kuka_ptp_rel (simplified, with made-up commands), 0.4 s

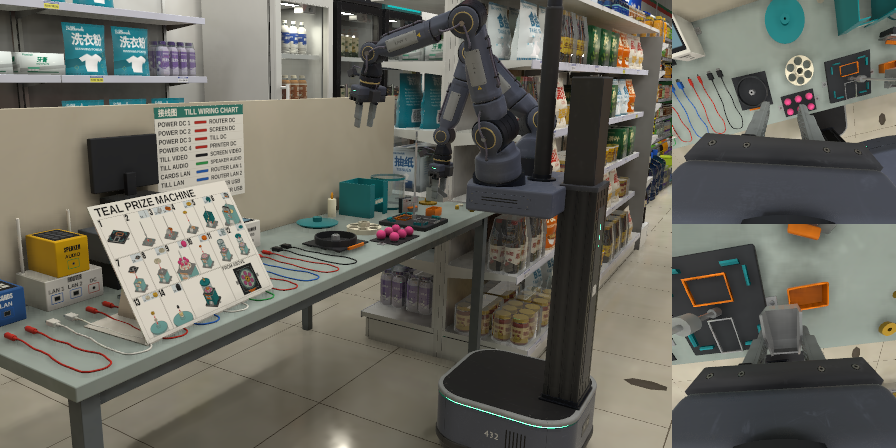R joints -35 53 -30 120 11 13 7, 393 -125 97, 8 -1 -100, -5 -100 0, 44. L joints -9 11 -15 94 -13 63 -23, 467 299 383, 19 -7 -98, -34 -94 0, 41. Torso joints 582. Base. Camera -628 2068 518, 55 -81 -22, -83 -56 1

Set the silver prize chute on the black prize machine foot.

R: PTP_REL {A1 -16.39, A2 4.87, A3 1.18, A4 -0.44, A5 5.37, A6 2.13, A7 10.74}
R: GRIP(33.6)
